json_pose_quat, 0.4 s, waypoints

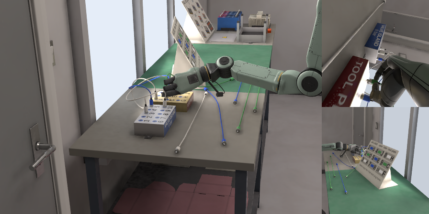R 690 -87 70, 85 -33 -41, 39 92 8, 0, tips 21 42 128, 25 67 131, 8 54 75, -14 52 67. Base. Camera 274 1637 673, 23 -91 -35, -97 -23 -4
{"arm": {"position": [0.690, -0.087, 0.070], "rotation": [0.540, 0.187, 0.817, -0.076], "gripper": 0.000, "thumb": [0.021, 0.042, 0.128], "index": [0.025, 0.067, 0.131], "middle": [0.008, 0.054, 0.075], "ring": [-0.014, 0.052, 0.067]}, "base": [0.000, 0.000, 0.000]}

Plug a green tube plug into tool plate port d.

{"arm": {"position": [0.690, -0.087, 0.065], "thumb": [0.023, 0.055, 0.122], "index": [0.027, 0.054, 0.123], "middle": [0.008, 0.054, 0.076]}}
